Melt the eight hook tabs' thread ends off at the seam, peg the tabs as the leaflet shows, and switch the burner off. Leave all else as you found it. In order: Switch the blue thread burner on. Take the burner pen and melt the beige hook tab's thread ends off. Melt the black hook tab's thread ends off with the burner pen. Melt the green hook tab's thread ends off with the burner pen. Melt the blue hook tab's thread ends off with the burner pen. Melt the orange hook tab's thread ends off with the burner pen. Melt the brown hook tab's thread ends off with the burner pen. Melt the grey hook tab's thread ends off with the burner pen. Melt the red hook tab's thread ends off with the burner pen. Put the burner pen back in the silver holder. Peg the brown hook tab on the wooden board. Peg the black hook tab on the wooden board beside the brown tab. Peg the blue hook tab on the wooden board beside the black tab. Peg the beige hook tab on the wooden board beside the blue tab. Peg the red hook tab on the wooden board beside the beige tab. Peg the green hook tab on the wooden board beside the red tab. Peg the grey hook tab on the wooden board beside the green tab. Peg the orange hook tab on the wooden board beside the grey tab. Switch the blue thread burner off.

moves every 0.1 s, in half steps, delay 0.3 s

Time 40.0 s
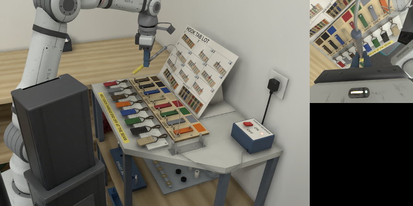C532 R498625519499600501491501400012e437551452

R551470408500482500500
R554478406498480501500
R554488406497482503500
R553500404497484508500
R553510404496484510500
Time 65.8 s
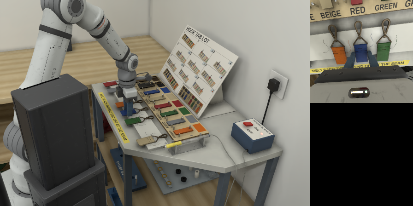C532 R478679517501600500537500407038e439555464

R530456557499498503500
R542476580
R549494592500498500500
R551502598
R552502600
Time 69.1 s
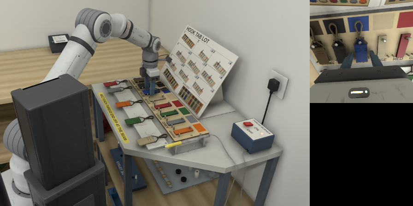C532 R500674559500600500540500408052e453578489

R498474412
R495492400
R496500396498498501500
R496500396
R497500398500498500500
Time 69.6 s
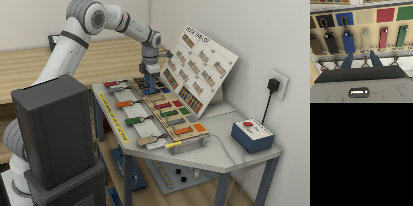C532 R499667541500600500540500408052e450566476

R497500398
R496500396
R496502396
R497502398498498501500
R497500398
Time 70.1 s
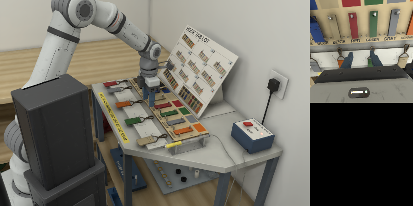C532 R498668510500600501541501409052e445556459

R497500398
R497500398
R497504399500498500500
R498508406
R498518434
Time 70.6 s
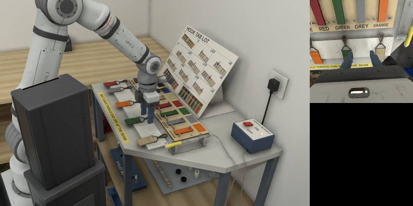C532 R497668482500600501542501409052e439550445

R499526466497500499500
R500520489
hold
R500500500
hold
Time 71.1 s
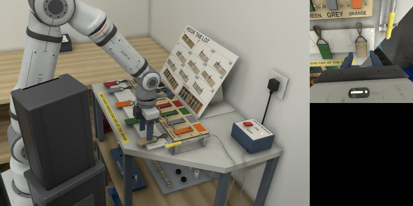C532 R497673470500600500543500410052e439549440

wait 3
R500514500
R500526500
R500530500
R498526501
R500516500
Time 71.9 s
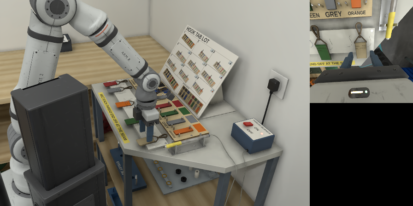C532 R497675470500600500543500410052e441549441

hold
hold
R500500500500500500477
hold
hold
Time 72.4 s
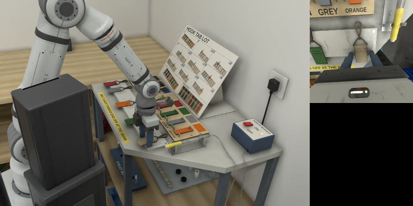C532 R497679470500600500543500410052e444551442

hold
hold
hold
hold
hold
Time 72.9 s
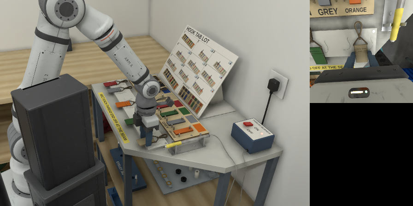C532 R497680470500600500543500410038e444551442

R500478500
R500456504
R501446523
R505452548
R510472576
R512492592500502500500
R513500600
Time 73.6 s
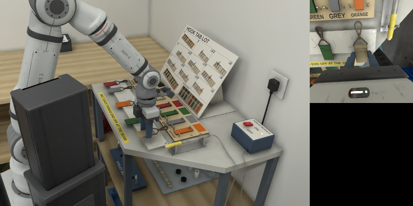C532 R498669475500600500543500410038e438549441

R512500603
R512500601502502499500
R512502601
R513502600501502502500
R513502600
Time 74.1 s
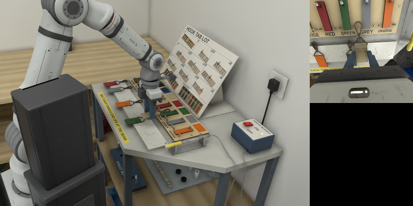C532 R501668504500600499541499409038e445554454

R513500600502502499500
R512500601
R511502599
R512506592
R508514566500502500500
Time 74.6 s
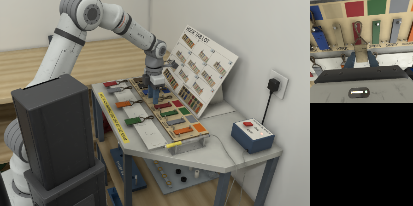C532 R504668532500600500540500408038e451563470

R505522537
R502516514
hold
hold
hold
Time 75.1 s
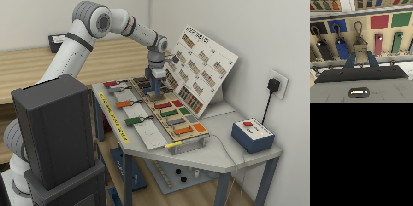C532 R506672545500600499539499408038e455571481

hold
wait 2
R500512500
R500522500
R500528500
R502524499
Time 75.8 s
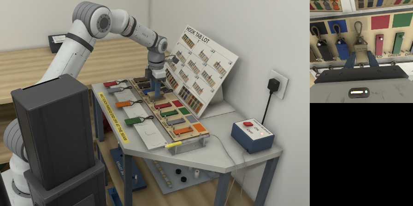C532 R506673544500600500539500408038e455572481

R500514500
R500504500
hold
hold
R500500500500500500514
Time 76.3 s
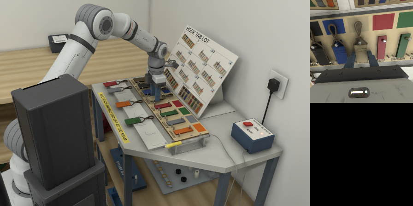C532 R506677545500600500539500408038e456573482

hold
hold
hold
hold
hold
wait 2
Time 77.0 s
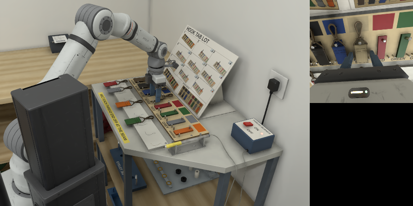C532 R506678545500600500539500408052e456573482

R500478500
R497458503
R474450515
R450458531500498500500
R431474544
R421492550500498500500
R416502552
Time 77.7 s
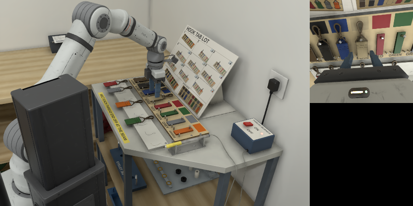C532 R502669547500600500540500408052e451570481

R414502553500498500500
R416502552
R416502552501498502500
R415502550
R415502550500498500500
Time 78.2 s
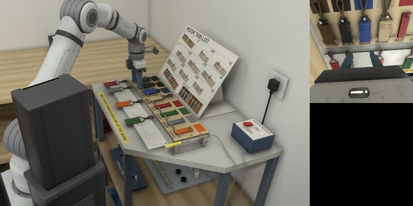C532 R480667561500600500541499409052e441570487

R417504551
R425510548502498499500
R448520532
R472526516
R490518506501500502500
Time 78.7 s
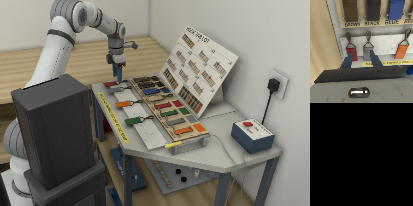C532 R455669576501600500543500410052e431573494

hold
hold
R502498499
hold
hold
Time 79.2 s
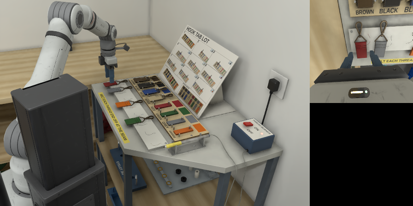C532 R451673578500600500543500410052e430575497

hold
R500512500
R500524500
R500530500
R500526500
R499516498
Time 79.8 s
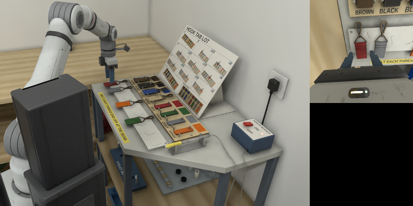C532 R451676578500600500543500410052e430576498

hold
R500500500
R500500500500500500477
hold
hold
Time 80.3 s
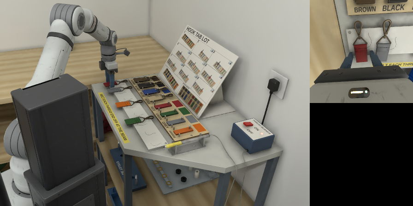C532 R451679578500600500543500410052e431577499

hold
hold
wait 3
R500476500
R504454498
R522446485
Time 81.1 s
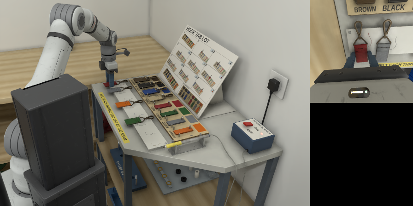C532 R451679578500600500543500410038e431578499

R541454468
R560472451
R574490439500502500500
R581498434
R581500434
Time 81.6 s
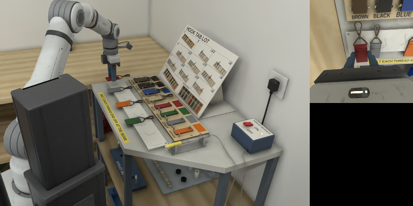C532 R459668571500600500543500410038e433571491

R580500437499502498500
R580500437
R581500434500502500500
R581500434
R580500437
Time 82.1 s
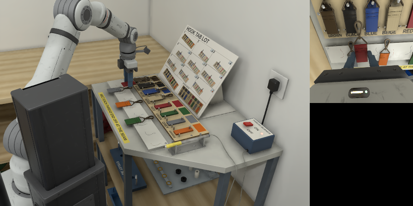C532 R482668554500600500541500409038e442567482

R580500437497502499500
R579502435
R572506440500502500500
R551514457
R531522476
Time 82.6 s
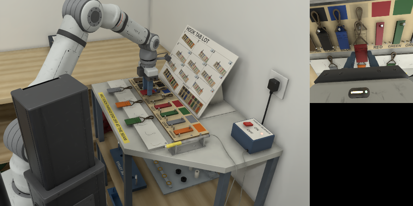C532 R502668538500600500540500408038e452566474

R513516490
hold
hold
hold
hold
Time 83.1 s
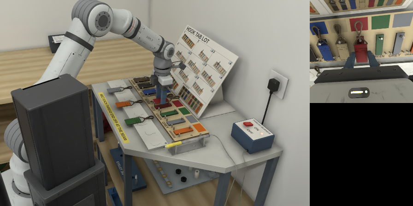C532 R512672530500600500540500408038e456567472

R500500500
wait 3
R500512500
R500524500
R501528502
R501524502
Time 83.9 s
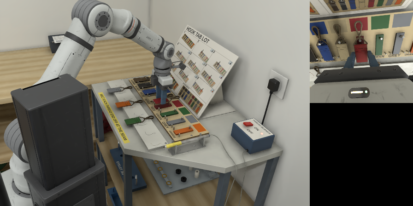C532 R512673530500600500539500408038e457567473

R500514500
hold
hold
R500500500
hold
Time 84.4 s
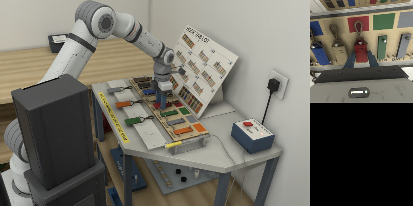C532 R512678530500600500539500408038e458569474

R500500500500500500514
hold
hold
hold
hold
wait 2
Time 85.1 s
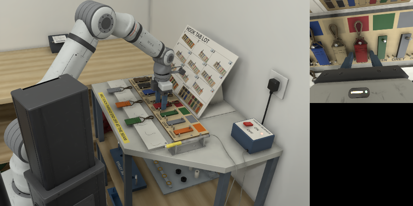C532 R512678530500600500539500408052e458569474

hold
R500480500
R497458497
R481450480
R460458460
R442474444
R434492434500502500500
R430502431
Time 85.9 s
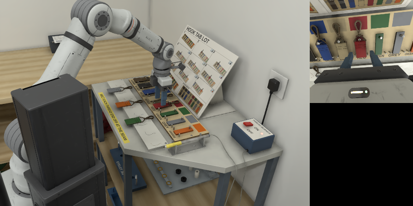C532 R509670527500600500539500408052e452563468

R430502431498502501500
R431506433
R438512439
R459520459
R478524479
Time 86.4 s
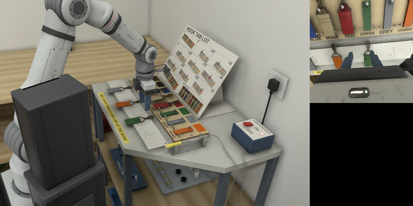C532 R489669507500600500538500408052e439552455

R492518492
hold
hold
hold
R500500500
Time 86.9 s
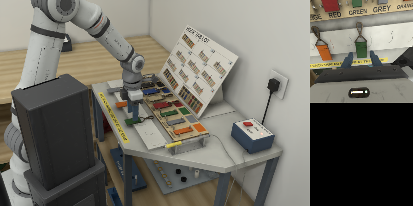C532 R483673501500600500538500408052e437551453

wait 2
R500512500500502500500
R500526500
R500530500
R499526498
R499514498
